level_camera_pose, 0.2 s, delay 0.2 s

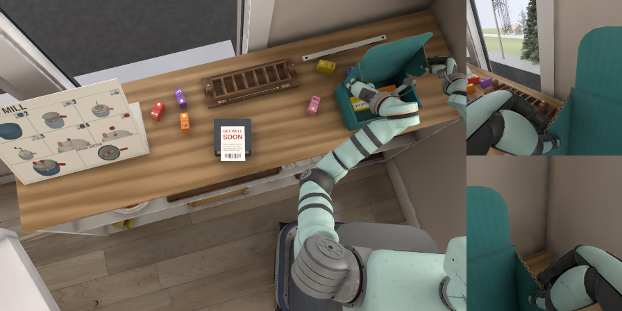R 585 990 530, -49 74 46, 68 0 73, 0, tips 15 33 104, 19 46 105, 4 43 104. L 380 993 475, 18 74 65, 96 1 -28, 0, tips 15 -34 104, 17 -47 105, 4 -43 104. Base. Camera 1172, 0 97 24, 100 0 0
R646747382451574546568500573000t500500500i500500500m500500500 L595748369518574565596501472000t500500500i500500500m500500500 B500500500

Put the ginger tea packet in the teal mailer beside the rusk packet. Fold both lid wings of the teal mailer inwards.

R646753375449568552568495573000t499511495i499491497m500498499 L599754363517568571596505472000t498489496i500510496m500501500
